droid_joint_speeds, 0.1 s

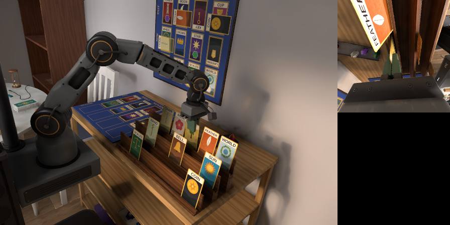R joints 35 31 83 0 66 -125, 480 -295 177, 0 0 -100, -100 0 0, 0. Torso joints 432. Base. Camera -162 -832 635, 62 65 -44, 75 -66 6

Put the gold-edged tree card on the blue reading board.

[0.00, -0.12, -0.15, 0.00, 0.27, 0.00, 1.00, 0.001, 0.000, 0.000, 0.00]
